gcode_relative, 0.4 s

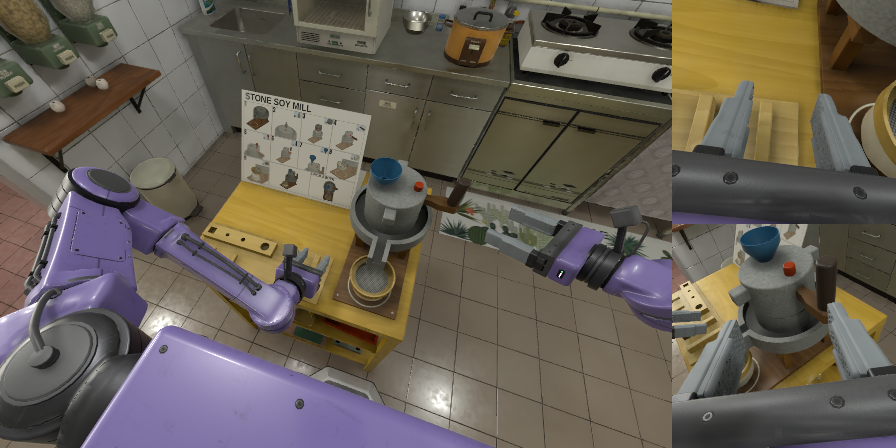R 476 -187 310, 51 80 -31, 84 -54 0, 70. L 404 173 95, 85 -6 -53, -7 -100 0, 50. Base. Head 18 56. Camera 117 23 724, 53 17 -83, 31 -95 0

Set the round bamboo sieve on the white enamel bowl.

T2 G91 G1 X-0.4 Y1.1 Z-0.7
